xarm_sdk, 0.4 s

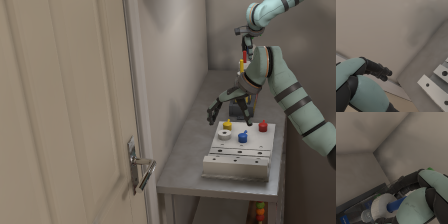R 609 -322 149, 1 0 -100, 49 -87 0, 34, tips 12 16 104, 20 62 105, 5 63 105. L 490 292 191, 0 1 -100, -100 -9 0, 81, tips 13 10 103, 18 -89 104, 3 -89 105. Base. Camera 121 1466 828, 38 -81 -44, -92 -39 -7
right.set_servo_cartesian([608.6, -322.3, 148.8, -180.0, -0.4, 29.5])
right.set_gripper_position(361)
right.move_thumb(11.5, 15.9, 104.2)
right.move_index(20.0, 62.1, 105.1)
right.move_middle(5.0, 63.5, 105.1)
left.set_servo_cartesian([489.7, 291.9, 190.8, 179.9, 0.4, -85.0])
left.set_gripper_position(850)
left.move_thumb(12.8, 10.3, 103.3)
left.move_index(17.8, -89.0, 104.3)
left.move_middle(3.4, -89.5, 105.3)
base.move(0.0, 0.0, 0.0)

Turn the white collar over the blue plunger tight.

right.set_servo_cartesian([609.1, -320.9, 148.0, -180.0, 0.2, 16.5])
right.set_gripper_position(206)
right.move_thumb(15.0, 42.5, 96.2)
right.move_index(18.1, 48.5, 102.2)
right.move_middle(4.5, 49.8, 101.0)
left.set_servo_cartesian([490.6, 292.7, 190.1, 179.8, 0.4, -85.0])
